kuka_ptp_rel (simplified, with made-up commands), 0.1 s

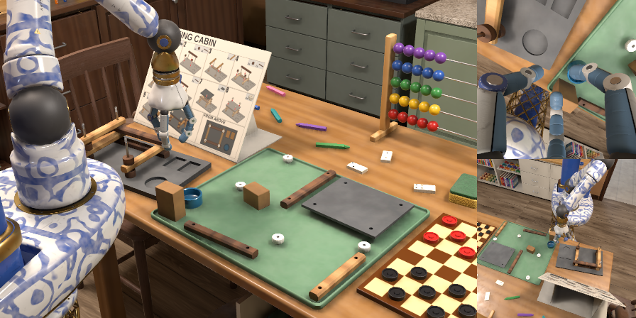R joints -42 34 -66 131 50 46 44, 386 -74 147, 1 4 -100, -25 -97 -4, 38, tips 0 -27 146, 24 14 146, -23 13 146. Torso joints 532. Base. Camera -786 -801 840, 79 37 -48, 41 -91 -4

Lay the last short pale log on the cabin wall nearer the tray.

PTP_REL {A1 4.74, A2 0.12, A3 0.91, A4 0.18, A5 0.34, A6 -0.62, A7 -3.87}
